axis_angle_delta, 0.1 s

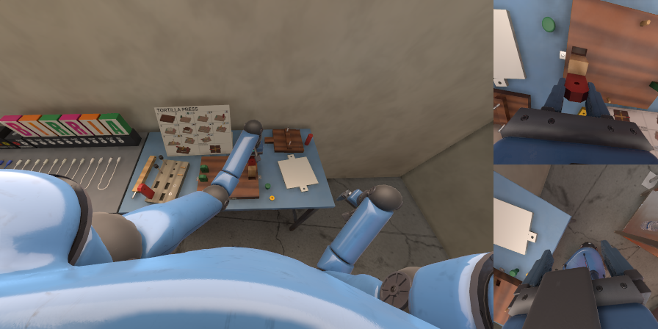R 382 -381 200, 21 -11 -97, -64 -77 -5, 94. L 587 59 154, 0 0 -100, -19 98 0, 39. Base. Camera 99 11 870, 53 8 -84, 16 -99 0

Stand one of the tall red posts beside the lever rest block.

right position: 0.0 0.0 0.0
left position: -0.1 0.0 -0.3; rotation: -0.20 0.75 -0.63 0.2; gripper: 3.0
base: 0.0 0.0 0.0
